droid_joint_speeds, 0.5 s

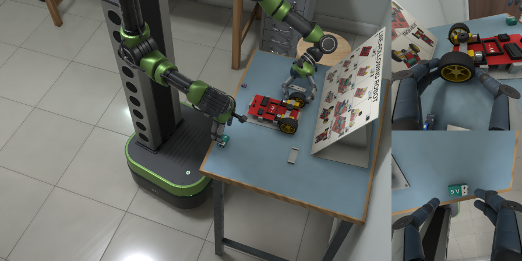R joints 11 -8 104 40 -104 83, 403 -213 868, 0 0 -100, 6 -100 0, 63, tips 0 -40 145, 12 39 147, -12 39 146. L joints 8 24 38 50 -102 -39, 549 77 842, 31 -88 -37, -94 -21 -27, 56, tips 0 37 144, 12 -37 146, -12 -36 147. Torso joints 726. Base. Camera 863 -982 2059, -36 48 -80, 83 55 -5

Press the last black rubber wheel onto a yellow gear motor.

[0.01, 0.00, -0.01, 0.00, 0.00, -0.01, 0.50, 0.000, 0.000, 0.000, 0.000, 0.000, 0.000, 0.000, 0.000, 0.000, -0.05, 0.01, -0.01, 0.02, 0.03, 0.02, 0.68, 0.000, 0.000, 0.000, 0.000, 0.000, 0.000, 0.000, 0.000, 0.000, 0.000, 0.000, 0.000, 0.002]
